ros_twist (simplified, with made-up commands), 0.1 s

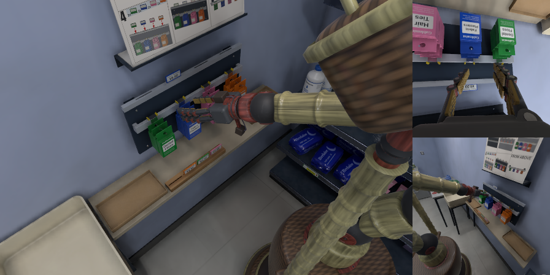R 475 345 318, 70 55 -46, -62 78 0, 64. Base. Camera -162 465 935, 62 -16 -77, -29 -96 -3

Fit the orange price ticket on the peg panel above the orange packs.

twist: {linear: {x: -0.142, y: -0.019, z: -0.182}, angular: {x: 0.03, y: 0.04, z: 0.38}}
gripper: {position: 0.064}
cmd_vel: {linear: {x: 0.000, y: 0.000}, angular: {z: 0.00}}
